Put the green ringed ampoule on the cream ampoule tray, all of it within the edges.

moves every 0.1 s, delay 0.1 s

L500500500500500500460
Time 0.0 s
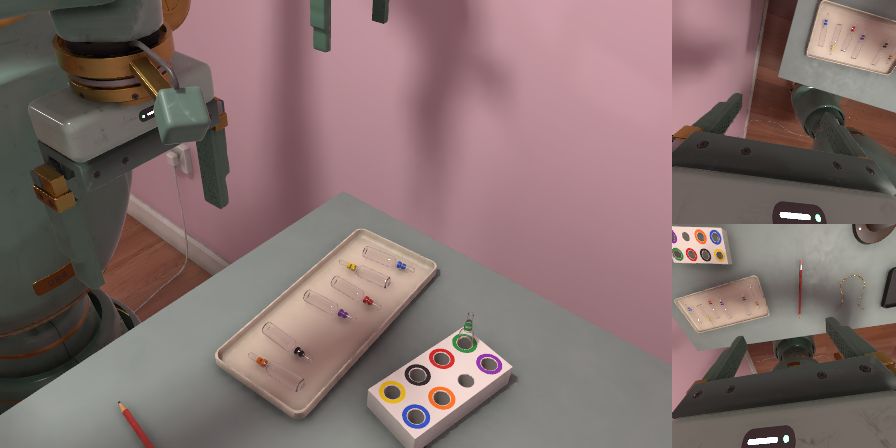C539 R470579340500600500438500421110e410531299 L509578437500600500438500421110e467512494

L502502493500500500460e509504500
L506506483499500499460e523510498
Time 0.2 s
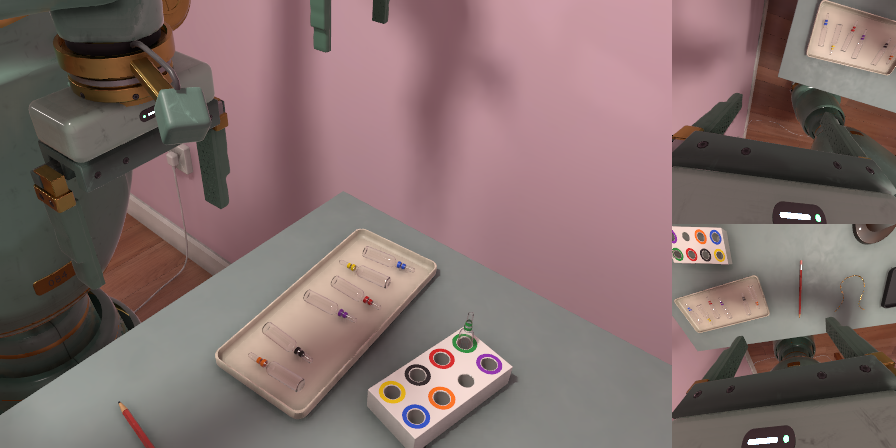C539 R470579340500600500438500421110e410531299 L510578436500600500438500421080e469512494

L512511472498500498462e534513492
L516515462497500497500e536507480
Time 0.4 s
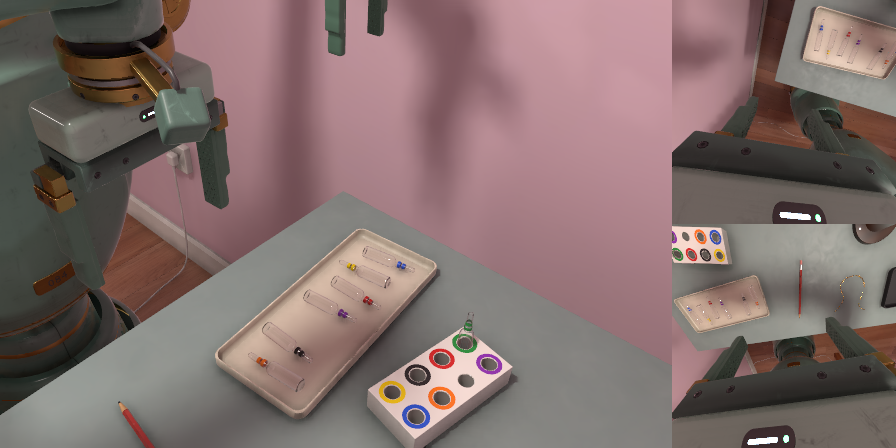C539 R470579340500600500438500421110e410531299 L512581430501600499438500421042e476515492

R499499500 L518518456497500496500e537505472
R499499500 L519518453497500496500e536506468
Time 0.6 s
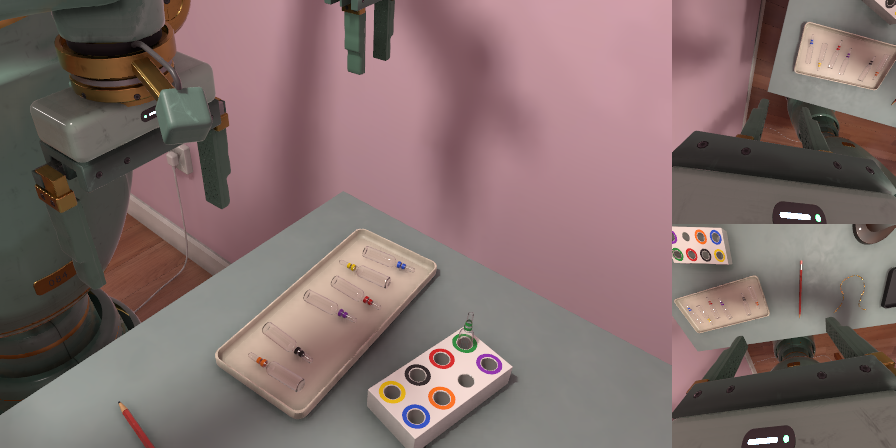C539 R470579340500600500438500421110e410531299 L517585420503600498438501421042e484516485

L520518452496500496500e534508466
L520518452496500496500e533513467
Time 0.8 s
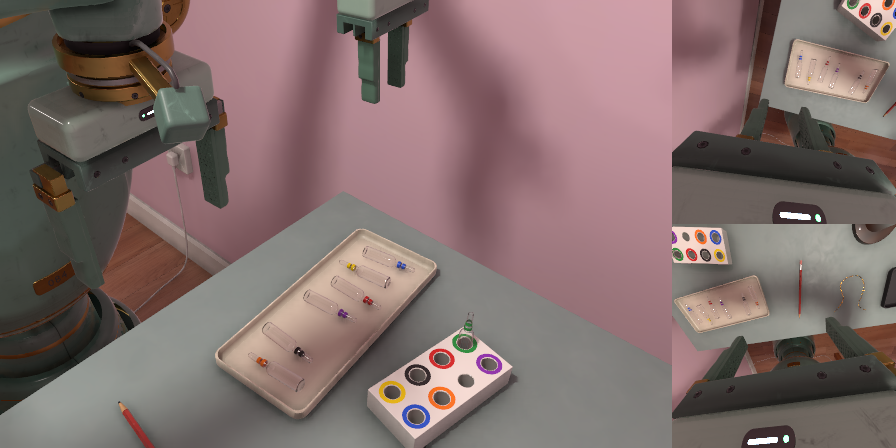C539 R470579340500600500438500421110e410531299 L521589410506600496438501421042e492517477

L519518452495501496500e531516467
L519519453495501496500e528519467
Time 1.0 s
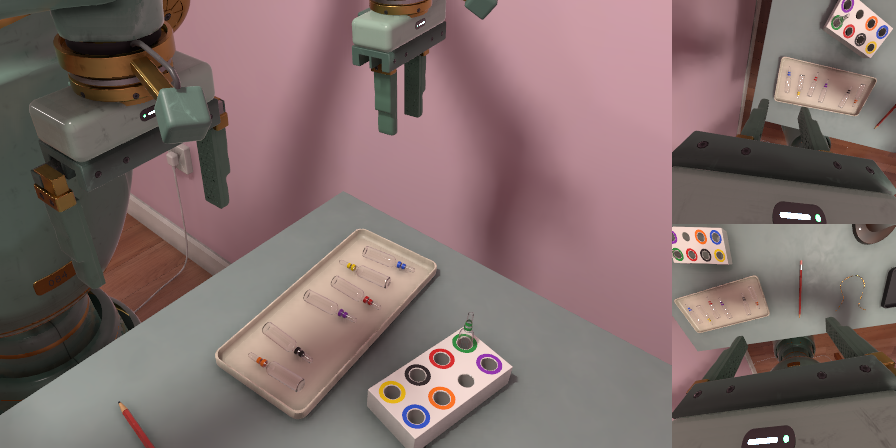C539 R470579340500600500438500421110e410531299 L525593399508599494438500422042e499520469

L519519454496500495500e527523467
L519520453496500495500e527529466
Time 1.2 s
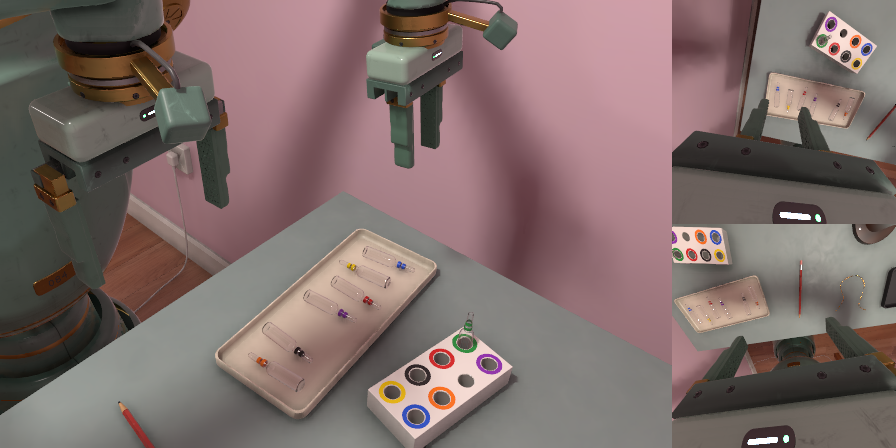C539 R470579340500600500438500421110e410531299 L530598389512599492438501422042e505525461

L519521453496500496500e523529465
L519524454496500496500e519530464
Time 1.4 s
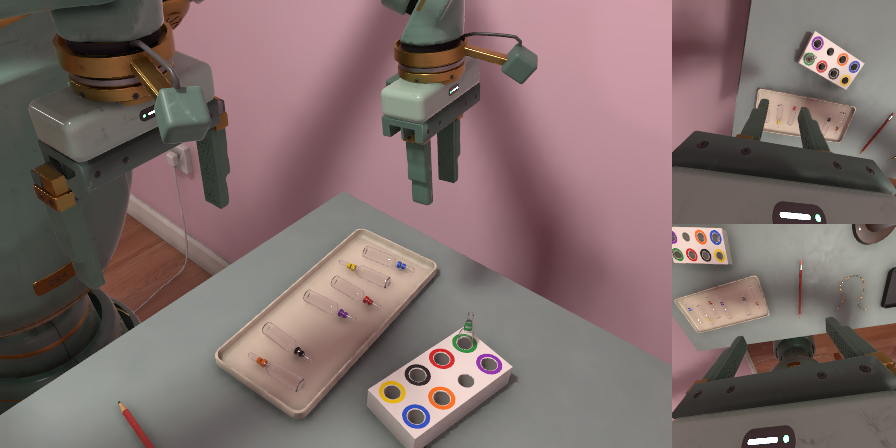C539 R470579340500600500438500421110e410531299 L534603378514598490438501421042e510531453

L517526459496500496500e514528468
L514527465496500496500
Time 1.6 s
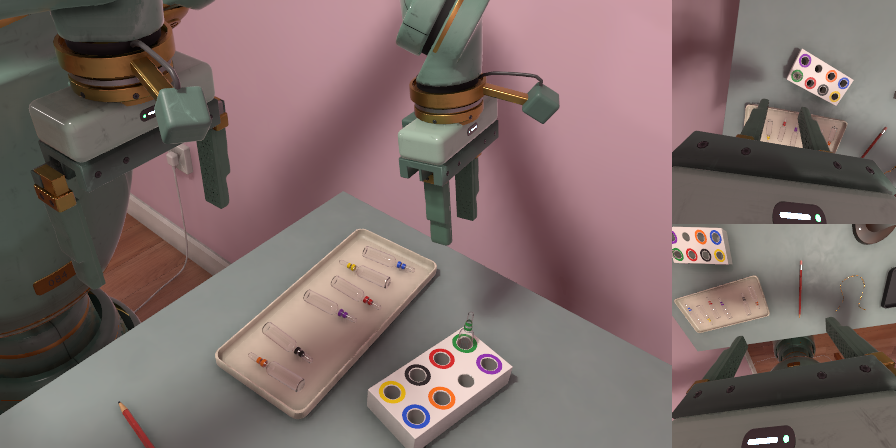C539 R470579340500600500438500421110e410531299 L538609369516598488438500421042e513538445

L510525475496500496500
L505521485
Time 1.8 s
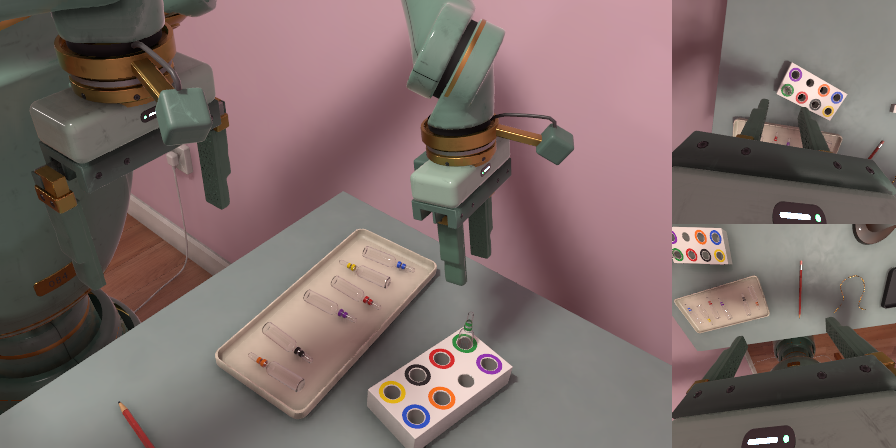C539 R470579340500600500438500421110e410531299 L540614363519597485438500421042e514541439

L502514493
L501506497499501499500
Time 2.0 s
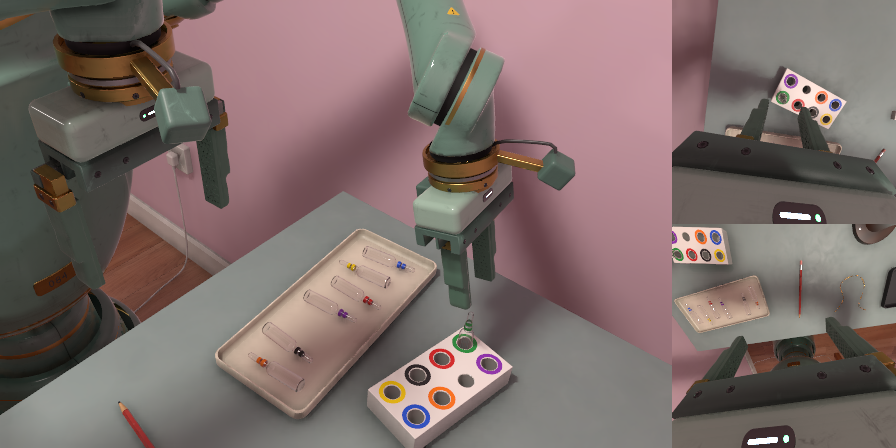C539 R470579340500600500438500421110e410531299 L541618362520597485438500421042e515543437

hold
hold
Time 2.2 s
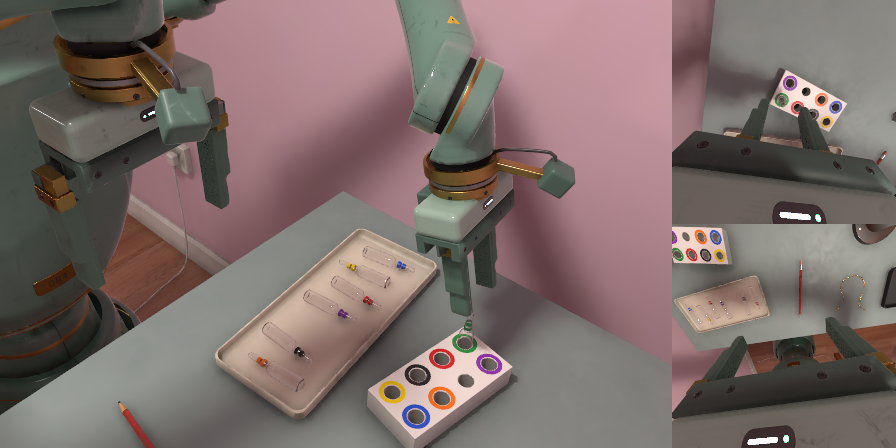C539 R470579340500600500438500421110e410531299 L541618361520597484438500422042e515543437

hold
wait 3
L499498501
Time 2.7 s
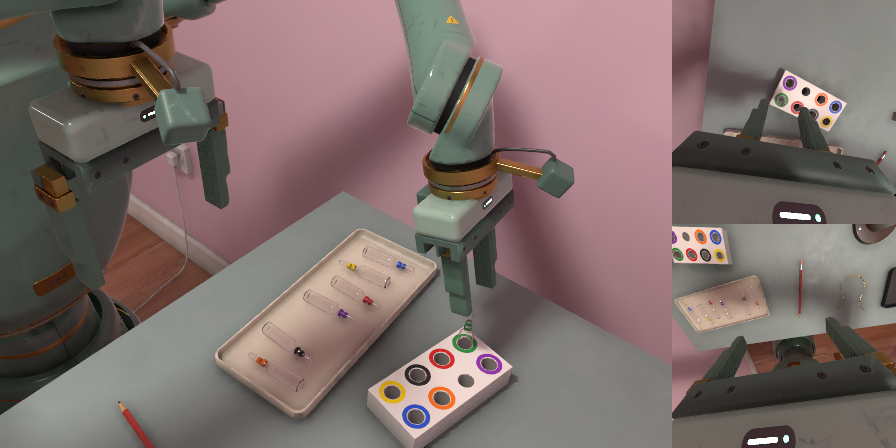C539 R470579340500600500438500421110e410531299 L541618361520597484438500422042e515543437

hold
hold
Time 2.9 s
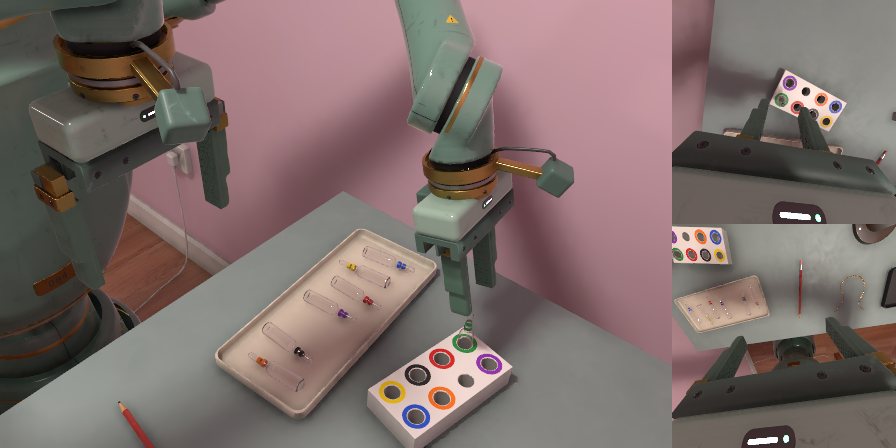C539 R470579340500600500438500421110e410531299 L541618361520597484438500422042e515543438

L500501500
L501507500
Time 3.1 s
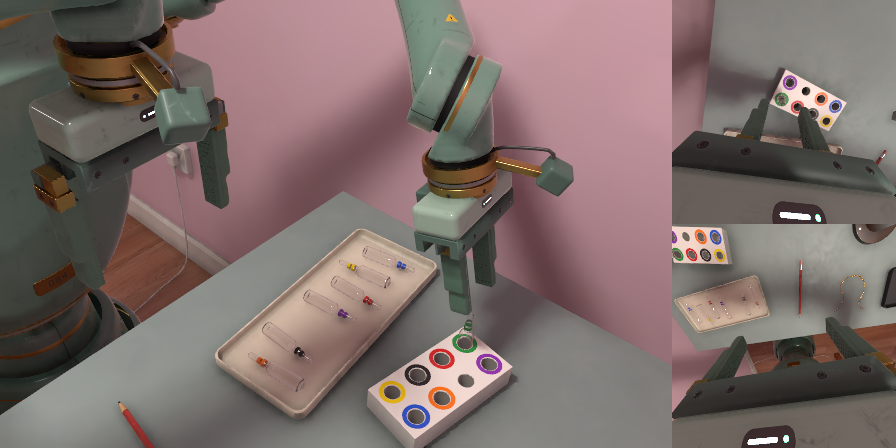C539 R470579340500600500438500421110e410531299 L541618362520597484438500422042e515543438

L501514500
L501522499
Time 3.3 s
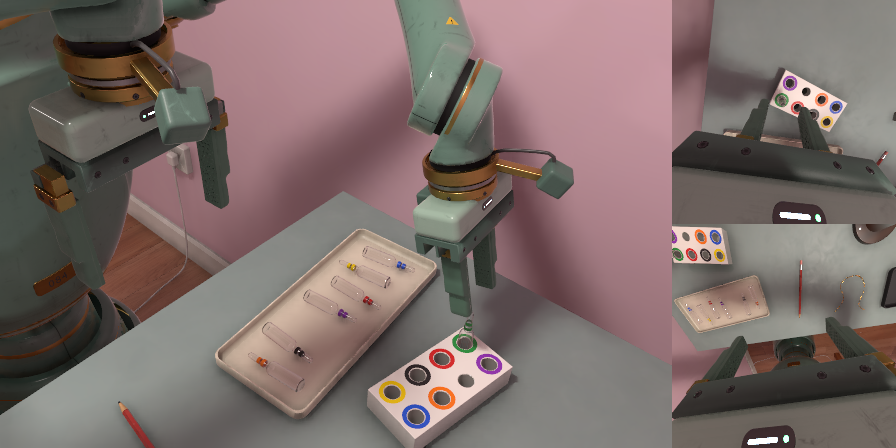C539 R470579340500600500438500421110e410531299 L541620361520597484438500422042e515545437

L501526499
L500524499e503514497
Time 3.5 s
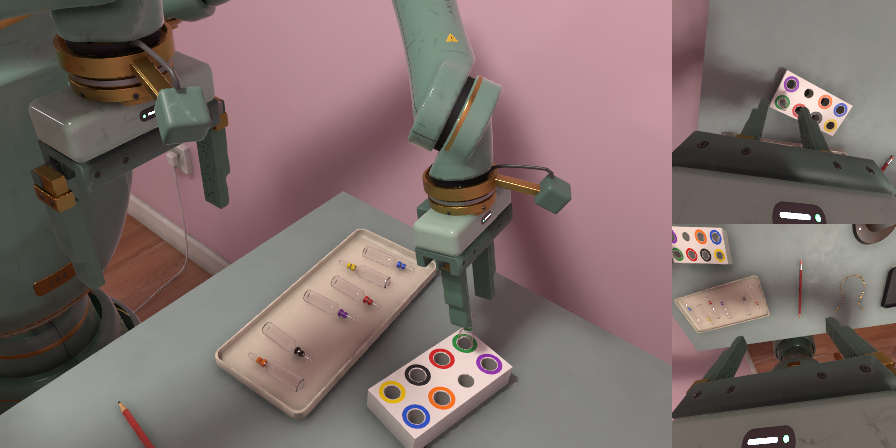C539 R470579340500600500438500421110e410531299 L542626361520597484438500422042e516547435

L499520500e503513497
L499515501e503512499
